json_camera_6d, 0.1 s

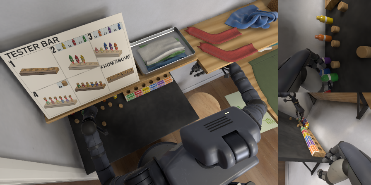R 360 -120 1177, -51 45 73, -86 -33 -39, 10, tips 15 29 124, 15 65 125, 6 43 74, -10 40 66, -21 39 60. L -308 130 1079, -54 19 82, -32 86 -41, 23, tips 15 -20 125, 15 -73 125, 7 -43 74, -10 -40 66, -21 -39 59. Base. Camera 1085, 0 -43 -90
{"right": {"position": [0.360, -0.120, 1.177], "rotation": [-0.065, 0.827, -0.558, -0.858, -0.332, -0.393], "gripper": 0.010, "thumb": [0.015, 0.029, 0.124], "index": [0.015, 0.065, 0.125], "middle": [0.006, 0.043, 0.074], "ring": [-0.010, 0.040, 0.066], "little": [-0.021, 0.039, 0.060]}, "left": {"position": [-0.308, 0.130, 1.079], "rotation": [0.778, 0.480, 0.404, -0.318, 0.857, -0.406], "gripper": 0.023, "thumb": [0.015, -0.020, 0.125], "index": [0.015, -0.073, 0.125], "middle": [0.007, -0.043, 0.074], "ring": [-0.010, -0.040, 0.066], "little": [-0.021, -0.039, 0.059]}, "base": [0.000, 0.000, 0.000]}

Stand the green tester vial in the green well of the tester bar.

{"right": {"position": [0.360, -0.120, 1.177], "rotation": [-0.065, 0.827, -0.558, -0.857, -0.332, -0.393], "gripper": 0.010, "thumb": [0.015, 0.029, 0.124], "index": [0.015, 0.064, 0.125], "middle": [0.006, 0.044, 0.074], "ring": [-0.010, 0.040, 0.066], "little": [-0.021, 0.039, 0.060]}, "left": {"position": [-0.325, 0.126, 1.084], "rotation": [0.777, 0.481, 0.407, -0.318, 0.857, -0.405], "gripper": 0.023, "thumb": [0.015, -0.021, 0.125], "index": [0.015, -0.073, 0.125], "middle": [0.007, -0.043, 0.074], "ring": [-0.010, -0.041, 0.065], "little": [-0.021, -0.039, 0.059]}, "base": [0.000, 0.000, 0.000]}
